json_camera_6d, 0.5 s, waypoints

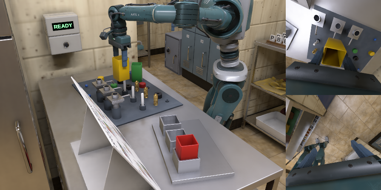R 216 -470 1788, 2 89 45, 24 -44 87, 110. L -98 -146 1138, 2 89 45, -58 -36 73, 56. Base. Camera 1475, -2 -89 -45
{"right": {"position": [0.216, -0.470, 1.788], "rotation": [-0.971, -0.086, 0.223, 0.238, -0.440, 0.866], "gripper": 0.110}, "left": {"position": [-0.098, -0.146, 1.138], "rotation": [-0.811, 0.276, -0.516, -0.585, -0.358, 0.728], "gripper": 0.056}, "base": [0.000, 0.000, 0.000]}

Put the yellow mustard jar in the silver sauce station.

{"right": {"position": [0.216, -0.470, 1.788], "rotation": [-0.971, -0.087, 0.223, 0.238, -0.440, 0.866], "gripper": 0.110}, "left": {"position": [0.011, -0.067, 0.994], "rotation": [-0.933, 0.179, -0.311, -0.358, -0.408, 0.840], "gripper": 0.051}, "base": [0.000, 0.000, 0.000]}
